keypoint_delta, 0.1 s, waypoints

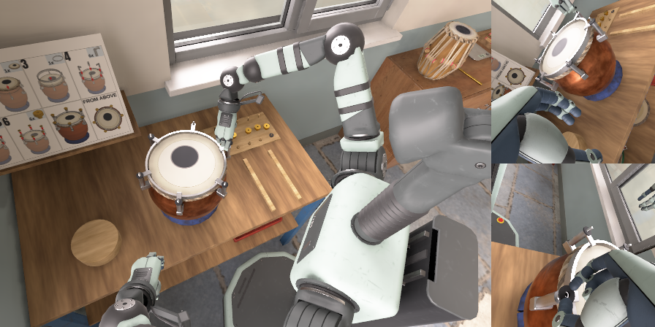R 42 731 547, 9 99 8, -22 10 -97, 6, tips 14 25 90, 15 51 92, 5 36 56, -8 35 50. L -105 690 130, 3 100 0, 9 0 -100, 43, tips 13 -12 105, 20 -67 105, 5 -67 105, -8 -34 55. Base. Camera 1012, 11 83 54, 99 -13 0

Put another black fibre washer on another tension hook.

R501504502497501490499499502t500504498i500497499m500501499r500500499 L501500500497500505499500496t500500500i500500500m500499500r500500500 B500500500
